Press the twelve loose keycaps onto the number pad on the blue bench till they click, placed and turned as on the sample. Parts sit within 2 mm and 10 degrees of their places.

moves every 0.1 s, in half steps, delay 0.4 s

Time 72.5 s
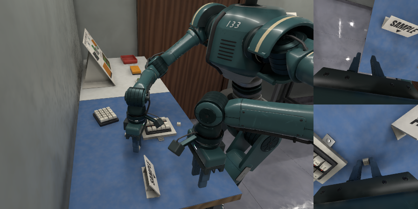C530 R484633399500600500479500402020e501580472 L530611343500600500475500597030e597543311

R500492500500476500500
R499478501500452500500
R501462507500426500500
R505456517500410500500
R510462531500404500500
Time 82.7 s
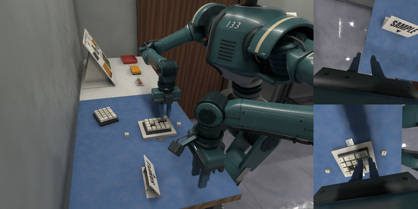C530 R511621435500600500597500524017e492573508 L530611343500600500475500597030e597543311

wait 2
R499510501
R497522503
R499524501
R500520500
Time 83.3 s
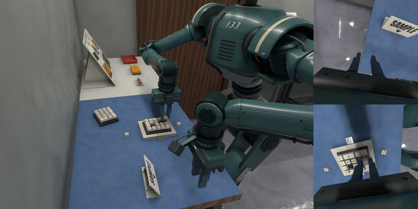C530 R511621435500600500597500526017e492573507 L530611343500600500475500597030e597543311

R500512500
R500504500500500500510
R500500500500500500505
hold
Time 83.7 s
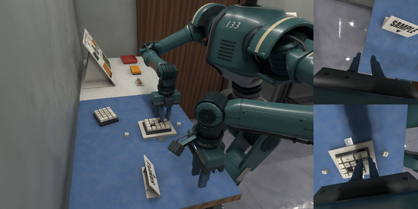C530 R511625435500600500597500526017e492574508 L530611343500600500475500597030e597543311

hold
R500498500
R500490500
R500480500
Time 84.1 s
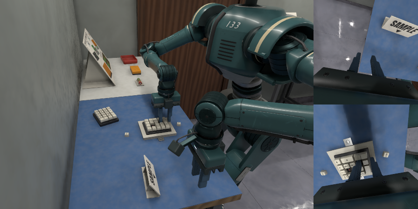C530 R511626435500600500597500526027e493575508 L530611343500600500475500597030e597543311

R500484500
R500494500500502500478
hold
hold
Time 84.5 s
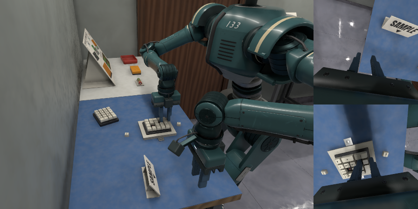C530 R511624435500600500597500526022e493574508 L530611343500600500475500597030e597543311

R500500500
hold
R500508500
R500516500
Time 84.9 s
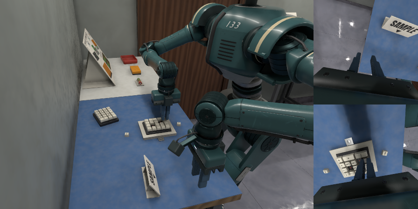C530 R511623435500600500597500525002e492574508 L530611343500600500475500597030e597543311

R500518500
R500518500
R500520500501500499500
hold
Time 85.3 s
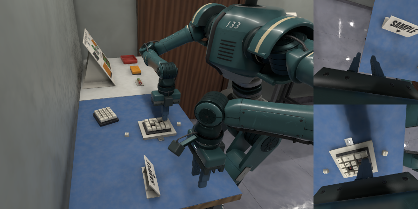C530 R511624435500600500597500525000e492574508 L530611343500600500475500597030e597543311

hold
R500498500
R496482498
R472474488500504500500
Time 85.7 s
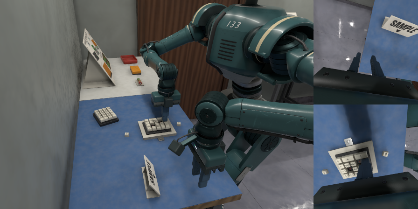C530 R511625435500600500597500525000e493574508 L530611343500600500475500597030e597543311

R446480477500508500530
R414490463500512500500
R390498452499514501500
R379500446499516501500
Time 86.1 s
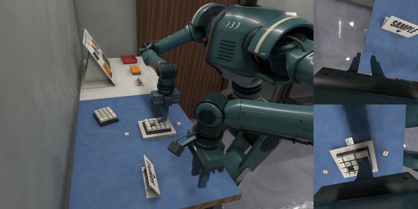C530 R510622435500600500597500525000e492574508 L530611343500600500475500597030e597543311

R382506449500516503500
R405520460500514503500
R436536472500510503500
R468538486499508501500
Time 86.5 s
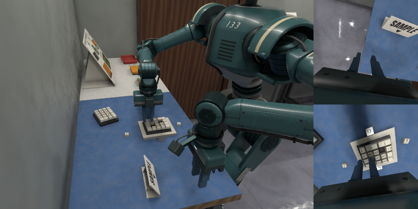C530 R490620426501600500599499516023e490570503 L530611343500600500475500597030e597543311

R490528495
R497514500
hold
hold
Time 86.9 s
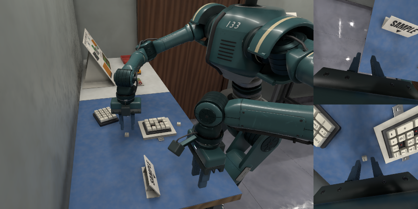C530 R472626419501600501600499506030e489568492 L530611343500600500475500597030e597543311

hold
hold
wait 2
R501512499500502500500
R504522499500504500500
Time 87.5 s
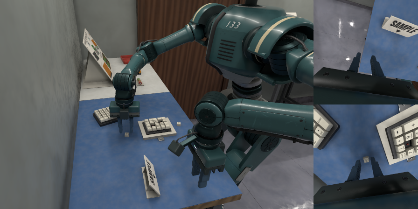C530 R472628418500600500600500505030e490569491 L530611343500600500475500597030e597543311

R504524499
R501520499501502501494
R500512500
R500506500500500500500
hold
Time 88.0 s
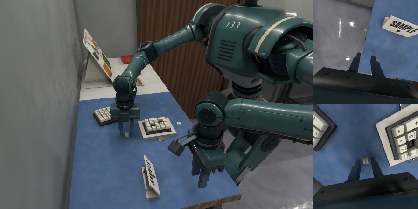C530 R472631418500600500600500503030e490570491 L530611343500600500475500597030e597543311

R497506500500500500489
hold
hold
hold
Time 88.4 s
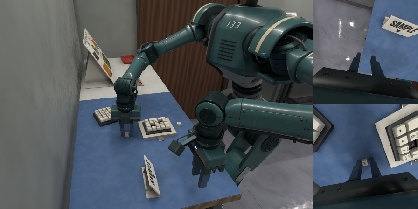C530 R473633418500600500600500503025e491571491 L530611343500600500475500597030e597543311

R500502500499504501494
R501482501499526501500
R510458505500552500500
R540444517501576499500
R572448534501592499500
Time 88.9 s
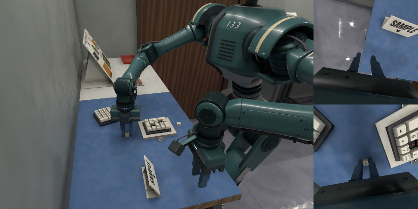C530 R472633418501600500600499503017e491571491 L530611343500600500475500597030e597543311

R596468544500600500500e517536550
R607488551500600497500e528552548
R602498548500588497500e523536542
R586500540501574499500e513516532
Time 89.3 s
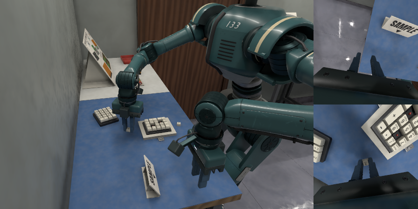C530 R476625420500600500595500468017e490571494 L530611343500600500475500597030e597543311

R561500528501552499500e509510519
R536502518500532497500e502502511
R517502509500514497500
R506500503501504499500
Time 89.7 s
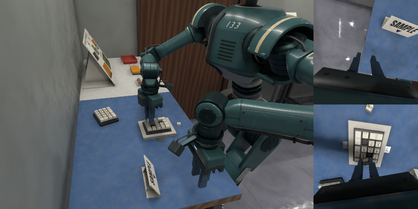C530 R497621430499600499551500414017e494578504 L530611343500600500475500597030e597543311

hold
hold
hold
hold
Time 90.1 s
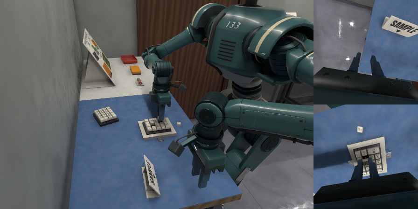C530 R506621434500600500526500403017e495579508 L530611343500600500475500597030e597543311

hold
R501508499
R501514499
R501514501
R501512501
R500508500
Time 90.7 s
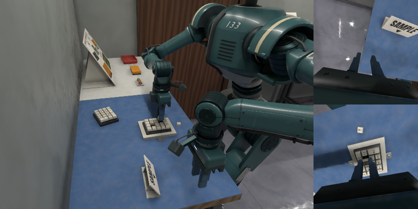C530 R506621434500600500525500403017e495579507 L530611343500600500475500597030e597543311

R500504500500500500510
R500502500500500500504
hold
hold
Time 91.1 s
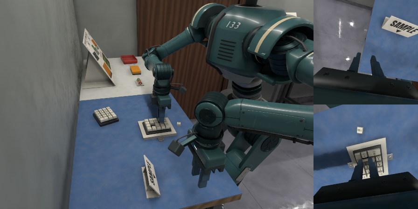C530 R506624434500600500525500403017e496580508 L530611343500600500475500597030e597543311

hold
R500496500
R500492500
R499492499
R499496499500500500479
hold
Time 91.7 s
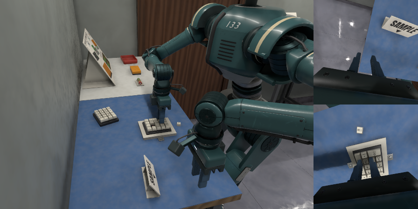C530 R506624434500600500525500403021e496580508 L530611343500600500475500597030e597543311

hold
hold
hold
hold
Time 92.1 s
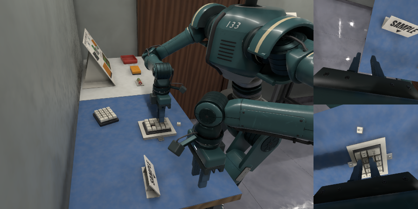C530 R506623434500600500525500403018e496580507 L530611343500600500475500597030e597543311

hold
R500508500
R500516500
R500518500
R500520500
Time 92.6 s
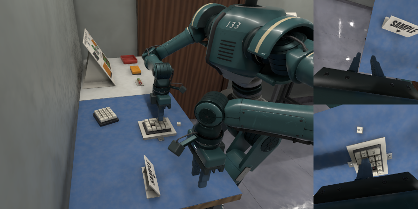C530 R506623434500600500525500403000e496580507 L530611343500600500475500597030e597543311

R501522501
R501520501
hold
hold
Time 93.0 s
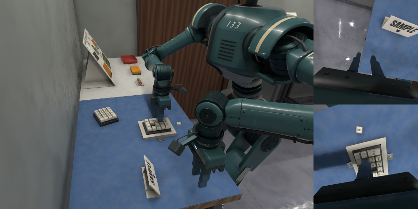C530 R506624434500600500526500403000e496580507 L530611343500600500475500597030e597543311

R501500501
R504482502500502500500
R521474505499510499500e492486500
R545478510499520499530e492484500
R573492517500530500500e496492496
R590504520500534500500e503506492
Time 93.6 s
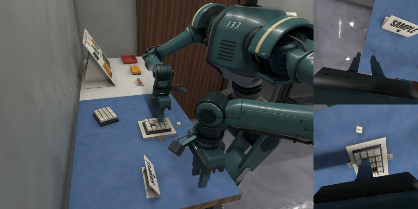C530 R506624434500600500525500403000e496580507 L530611343500600500475500597030e597543311

R576524517501532499500e513522493
R549538509501528499500
R524534505501520499500
R507522502500512500500
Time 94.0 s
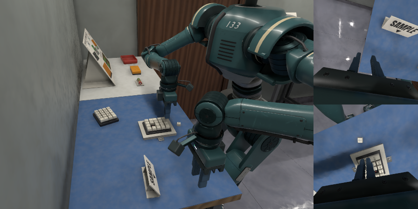C530 R513620435500600500515500401006e495578507 L530611343500600500475500597030e597543311

R500512500
hold
hold
hold
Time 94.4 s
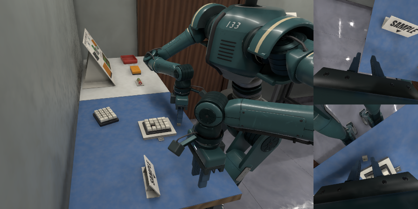C530 R527627438500600500491500400030e498583506 L530611343500600500475500597030e597543311

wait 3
R497510503500502500500
R496522504500504500500
R497524503
R499520501500500500494
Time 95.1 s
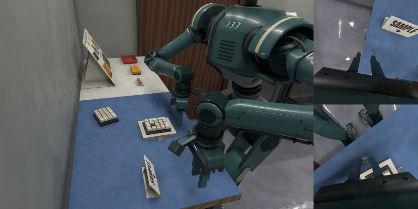C530 R527628438500600500489500401030e498584507 L530611343500600500475500597030e597543311

R500512500
R500506500
hold
R500502500500500500489
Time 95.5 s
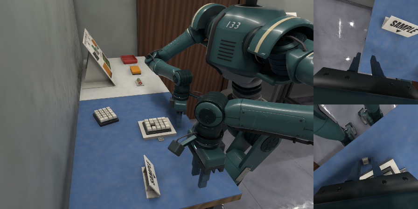C530 R526632439500600500487500401030e499585508 L530611343500600500475500597030e597543311

hold
hold
hold
R499500499499496499494
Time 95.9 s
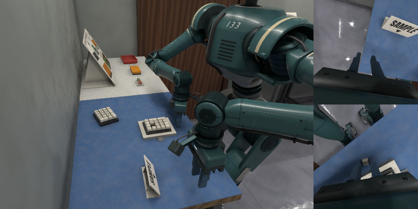C530 R526633439500600500488500401020e500585509 L530611343500600500475500597030e597543311

R499486499499476499500
R499470499500454500500
R493454496500430500500
R482448492500414500500
R465450486499408501500
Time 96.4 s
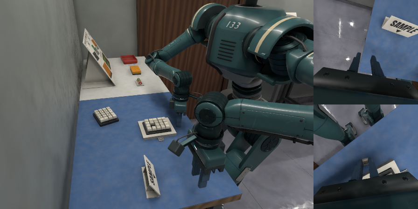C530 R526633439500600500491500400017e500585509 L530611343500600500475500597030e597543311

R450460478499406501500
R437472474500406500500
R430484472500406500500
R426492470499406501500
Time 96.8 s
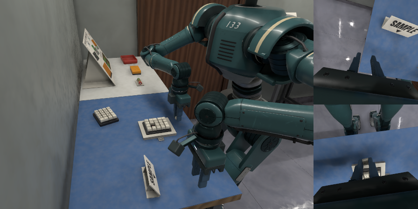C530 R523623437500600500544500410017e494577506 L530611343500600500475500597030e597543311

R428500469499408501500
R440510474499416501500
R455516481499430501500
R476518492500450500500
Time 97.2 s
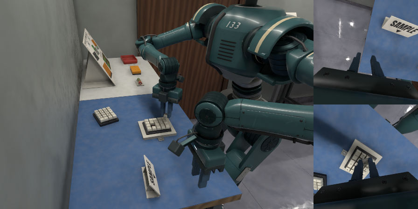C530 R510617432500600500592500460017e488565504 L530611343500600500475500597030e597543311

R492514497500470500500
R500508500
R501504501499496501500
hold
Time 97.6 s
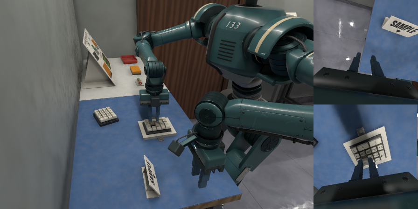C530 R498620427500600500599500516017e486560501 L530611343500600500475500597030e597543311

R500500500
hold
hold
hold
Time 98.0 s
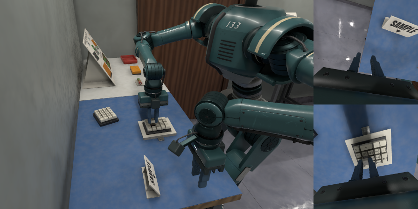C530 R498621427500600500597500526017e486560501 L530611343500600500475500597030e597543311

R501506499
R503512497
R501514499
R500512500
R500508500
R500504500501500499510
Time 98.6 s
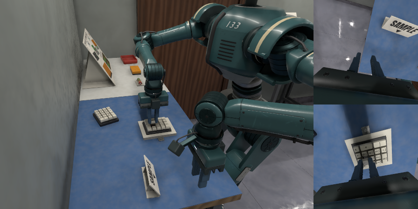C530 R498622427500600500597500526017e486560501 L530611343500600500475500597030e597543311

R500500500501500499504
R500500500
hold
hold
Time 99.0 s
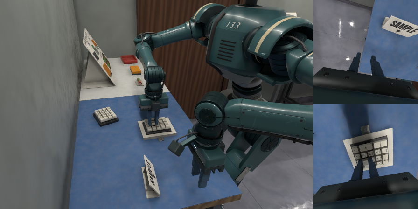C530 R498624426500600500597500526017e486561500 L530611343500600500475500597030e597543311

R500496500
R500492500
R500492500
R500496500500500500479
hold
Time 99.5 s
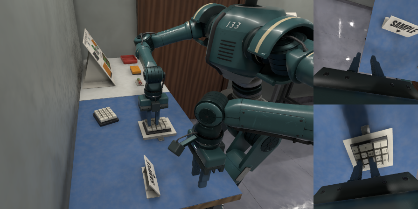C530 R498624427500600500597500526021e486561500 L530611343500600500475500597030e597543311

hold
hold
hold
hold
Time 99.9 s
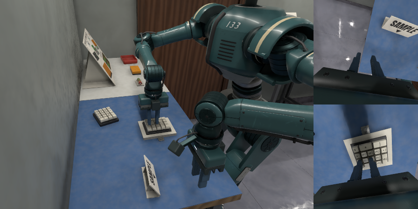C530 R498623426500600500597500526017e486561500 L530611343500600500475500597030e597543311

R499502501
R499508501
R500516500
R501518499
R503520500
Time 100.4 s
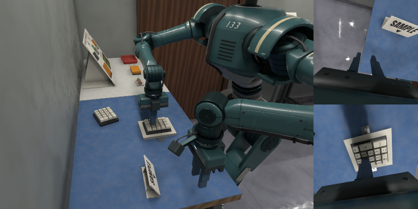C530 R498623426500600500597500526000e486561500 L530611343500600500475500597030e597543311

hold
R503520500
hold
hold
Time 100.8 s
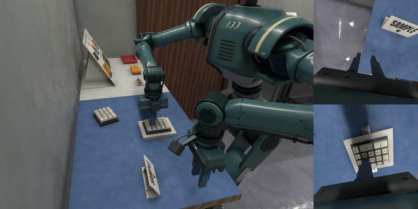C530 R498624427500600500597500526000e486561500 L530611343500600500475500597030e597543311

R503500500
R503480500499500499540
R509456495500500500540
R517440489500502500540
R523436487500500500540
R522438485500500500540
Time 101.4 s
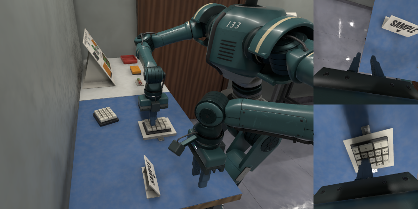C530 R498624427500600500597500526000e486561500 L530611343500600500475500597030e597543311

R519448488500500500540
R514460492500500500540
R509474495500500500540
R504486496500500500540
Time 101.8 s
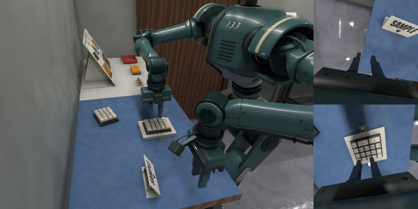C530 R501615425500600500597500525025e485557498 L530611343500600500475500597030e597543311

R501494499501500499540
R500498500500500500536
R500500500
hold
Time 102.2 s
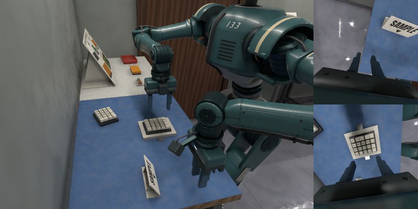C530 R504604423500600500597500525061e484553495 L530611343500600500475500597030e597543311

hold
hold
hold
hold
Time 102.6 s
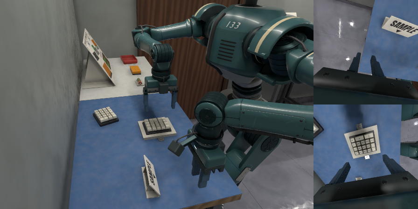C530 R505603423500600500597500525101e484552495 L530611343500600500475500597030e597543311

hold
hold
hold
hold
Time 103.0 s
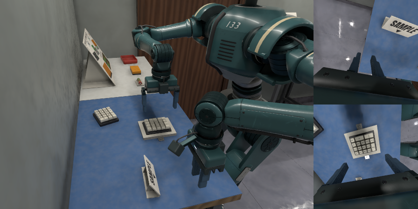C530 R505603423500600500597500525110e484552495 L530611343500600500475500597030e597543311

hold
hold
hold
hold
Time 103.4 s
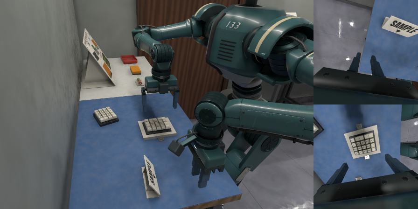C530 R505603423500600500597500525110e484552495 L530611343500600500475500597030e597543311

done
